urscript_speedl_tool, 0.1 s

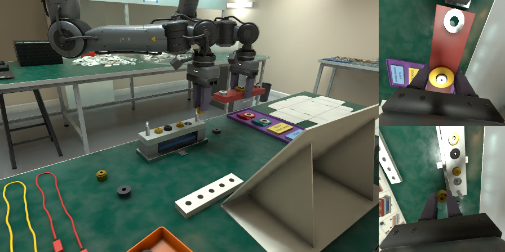R 44 242 685, 0 100 0, -61 0 79, 25. L 202 246 853, -1 100 0, -62 -1 79, 58. Base. Camera 1179, 1 42 91, 100 -3 0

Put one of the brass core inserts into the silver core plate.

speedl(in_tool([0.017, 0.147, 0.042, 0.00, 0.00, 0.00]), a=5) # right
rq_move(255) # right
speedl(in_tool([0.000, 0.000, 0.000, 0.00, 0.00, 0.00]), a=5) # left
rq_move(125) # left
set_base([0.000, 0.000, 0.00])
